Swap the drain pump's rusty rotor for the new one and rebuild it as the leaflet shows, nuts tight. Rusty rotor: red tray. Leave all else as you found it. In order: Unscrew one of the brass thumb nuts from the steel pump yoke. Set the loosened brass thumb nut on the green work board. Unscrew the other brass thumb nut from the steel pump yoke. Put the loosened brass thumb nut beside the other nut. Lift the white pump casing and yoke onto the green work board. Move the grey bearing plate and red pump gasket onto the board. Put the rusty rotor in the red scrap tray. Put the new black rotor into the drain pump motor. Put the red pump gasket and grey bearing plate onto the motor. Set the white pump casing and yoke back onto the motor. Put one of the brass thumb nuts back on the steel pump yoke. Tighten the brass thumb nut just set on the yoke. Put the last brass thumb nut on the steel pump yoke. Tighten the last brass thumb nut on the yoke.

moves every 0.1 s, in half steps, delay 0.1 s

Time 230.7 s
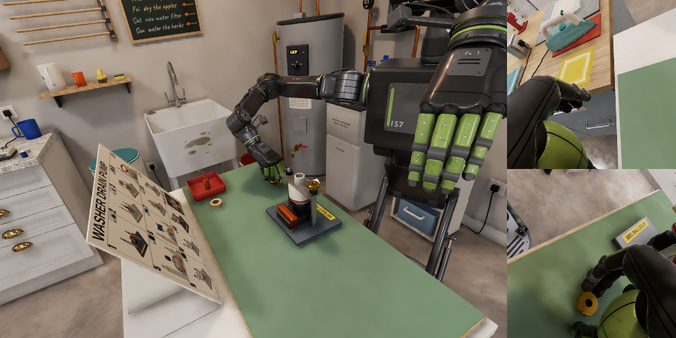C529 R501618439500600500577500436035t515521624i524572626m506572625r490541566l479539560e508559520 L555548331500600500563500577096t515512623i521394624m504394625r487393622l472396602e632542331

Rt501508499i499496499m500497499r500500499l500500499
Rt500505500i500493500m500495500r500499500l501500500
Ri500495500m500496500
Rt499503500i500500499m500496500r500500501l500500501
Rt500502499i499497499m501500500
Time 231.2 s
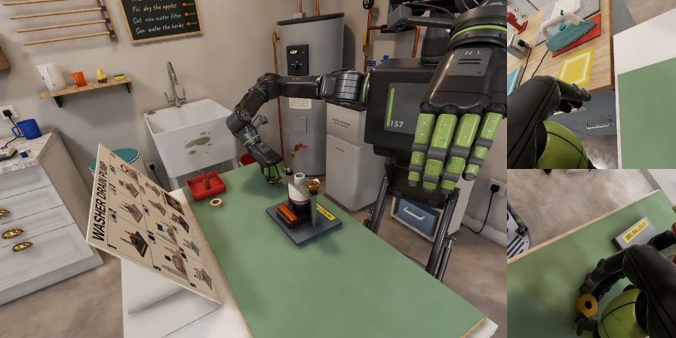C529 R501618439500600500577500436021t515528624i524565626m506566625r490540566l479539559e508559520 L555548331500600500563500577096t515512623i521394624m504394625r487393622l472396602e632542331

Rt501507498i499494499m500498499r500501499l500500499
Rt501512497i499491499m500495498r500500497l501500497
Rt501509498i499494499m500496499
Rt501510498i499494499m500496499r500500497l501500497
Ri499494498r500500497
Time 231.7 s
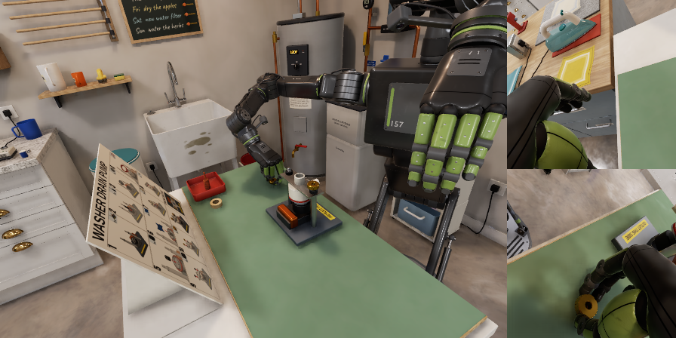C529 R501618439500600500577500436019t515530624i524563626m506565625r490540564l479539557e508559520 L555548331500600500563500577096t515512623i521394624m504394625r487393622l472396602e632542331

Rl500500498
Rt502510497m500495498r500500497l500500498
Rt502511497l500500498
Ri499493498r500500497l500501498
Rl500501498
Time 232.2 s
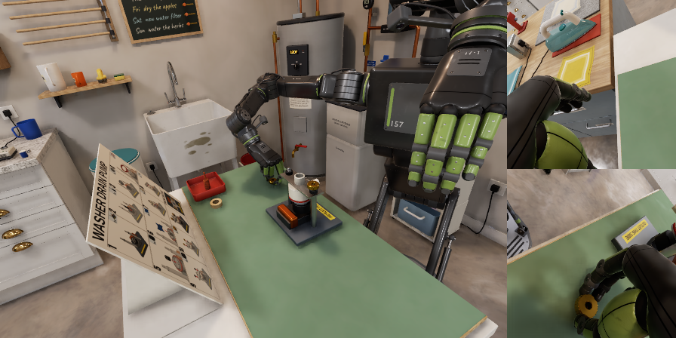C529 R501618439500600500577500436019t515530624i524563626m507565625r491540559l479539554e508559520 L555548331500600500563500577096t515512623i521394624m504394625r487393622l472396602e632542331

R503494499502498501500t502512497r499501498l500501498
R503478499502492501500
R504454497500482500500l500501499
R506428494500460500500m499495498r500501499
R507408490499440502500t502513496l500501499
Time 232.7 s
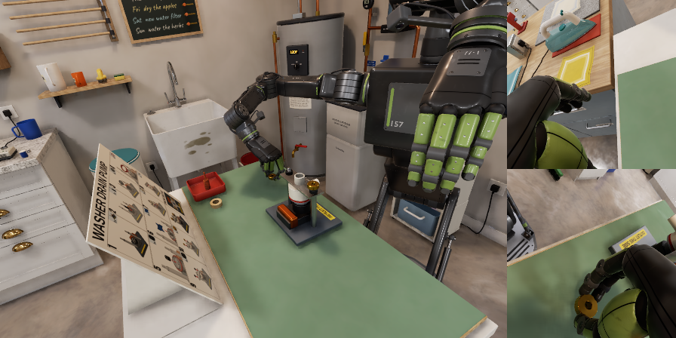C529 R501612438500600500583500445019t515530624i524563626m507565625r490541557l478541551e507558518 L555548331500600500563500577096t515512623i521394624m504394625r487393622l472396602e632542331

R508396489501426503500t502514496i499492498m499494498r500502499
R509388487502420501500e468440419
R510394481502416501500e472434408
R514408469502414501500e479436400
R521438443502408501500e482442377
